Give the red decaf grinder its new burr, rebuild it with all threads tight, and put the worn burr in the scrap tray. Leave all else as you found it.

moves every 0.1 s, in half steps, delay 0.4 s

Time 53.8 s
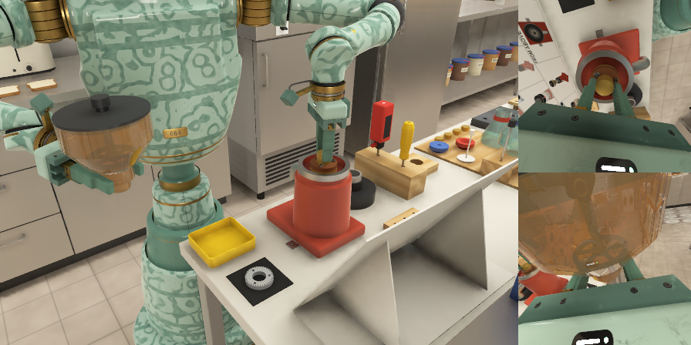C530 R450574380586518453452500412052e336537419 L534601443501600500481500598031e573538501

L500496500500492500500
hold
hold
hold
L499496498500502500512
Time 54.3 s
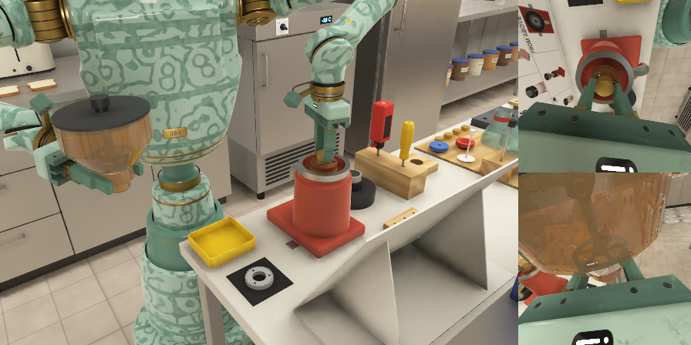C530 R449574379586518453452500412052e336537419 L533601442500600500467500594031e571514495

hold
hold
hold
L501500502499518498500
L501500502499560498500e512534514
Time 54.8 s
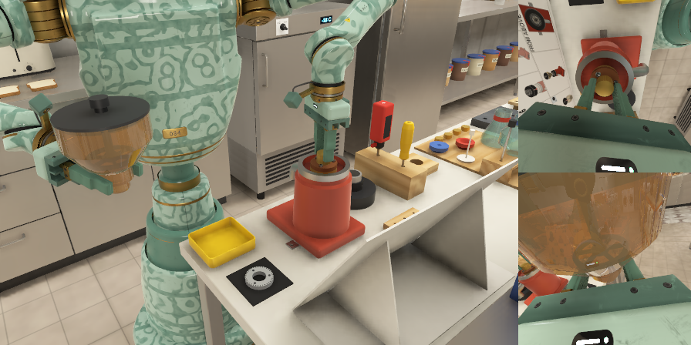C530 R449574379586518453452500412052e336537420 L533601442500600500467500594043e570513494

L499498503500594500500e517554519
L501500502500606500500
L501500502499606498500
L500498500499606498500
L499498503499608498500
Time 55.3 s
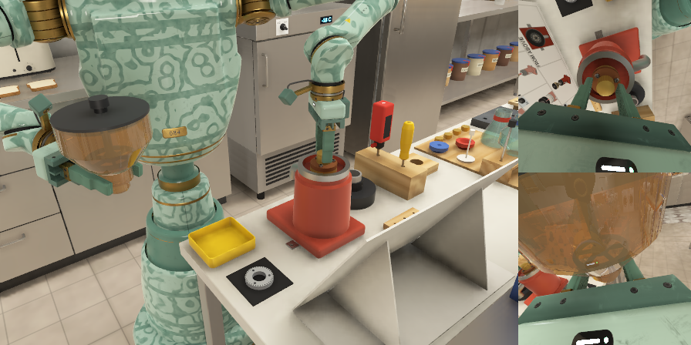C530 R449574379586518453452500412052e336537420 L533601442500600500497500600043e571516496

L499500503499608498500
L501500502501606497500
L500500500501606497500
L500500500500608500500
L501498502499608498500
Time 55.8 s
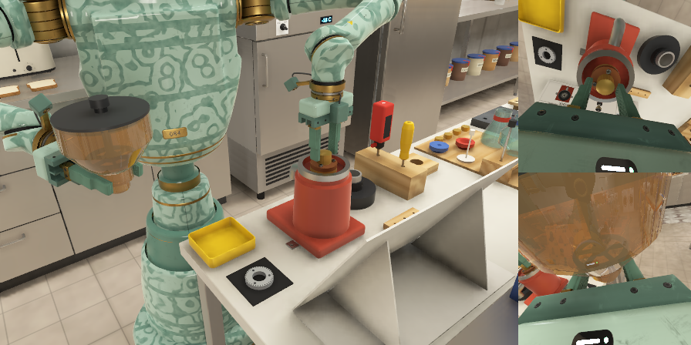C530 R449574379586518453452500412052e336537419 L533601442500600499584500554043e573522498

L501498502499608498500e501500502
L500500500499606498500
L500500500499606498500
L499500503501608497500
L501498502499608498500
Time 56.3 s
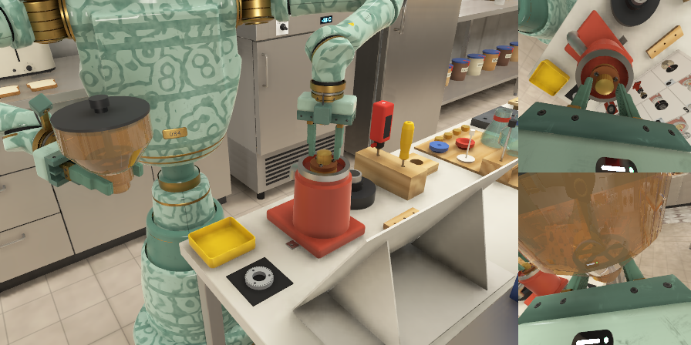C530 R449574379586518453452500412052e336537419 L533601442500600499589500455043e573525499

L500498500499606498500
L500500500499606498500
L498500501499608498500
L499500503499608498500e501500502
L501498502499608498500
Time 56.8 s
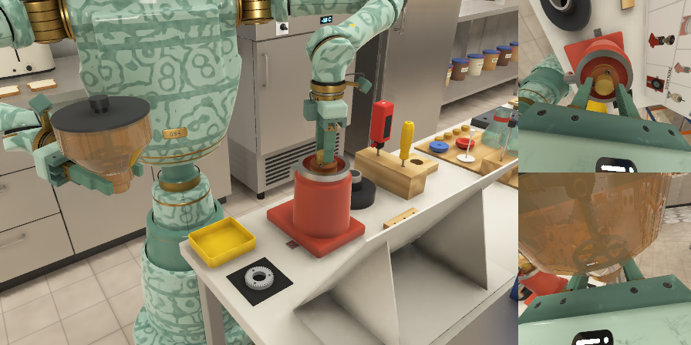C530 R449574379586518453452500412052e336537419 L534601442500600500507500400043e573527500

L500498500499606498500
L500500500499606498500
L500500500499608498500
L501498502499608498500
L501498502499606498500
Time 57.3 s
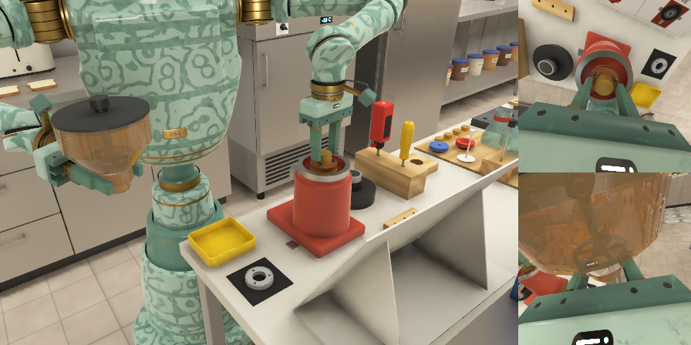C530 R449574379586518453452500412052e336537419 L534601442500600500418500443043e574529500

L500500500499606498500e500502500
L498500501500594500500
L498498501500558500500
L501500502500528500500
L501500502500518500500
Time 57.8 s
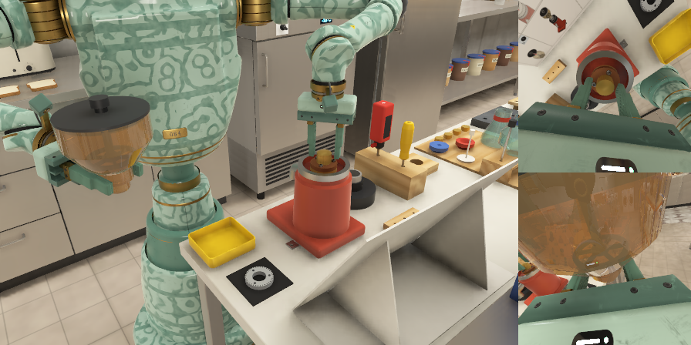C530 R449574379586518453452500412052e336537419 L534601442500600500409501541043e574531501

L501498502500516500500
L498498501500516500500
L498500501500516500500
L501500502499516498500
L501500502499516498500
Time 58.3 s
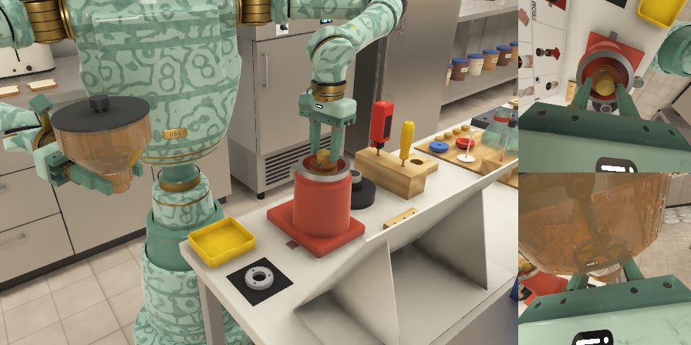C530 R449574379586518453452500412052e336537419 L534601442500600500435500576043e574532501

L500498500500516500500
L498498501500516500500
L494500500500518500500e499530503
L496500500500518500500e495570509
L498498501500518500500e488594512
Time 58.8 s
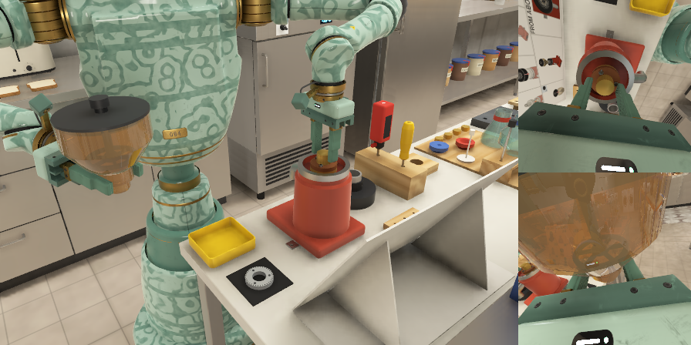C530 R449574379586518453452500412052e336537419 L534601442500600500448501585043e574532501

L503498501500518500500e479602513
L503502501500518500500e474594511
L503502501500518500500e470582506
L501500502499520498500e470568501
L501500502499520498500e471556499
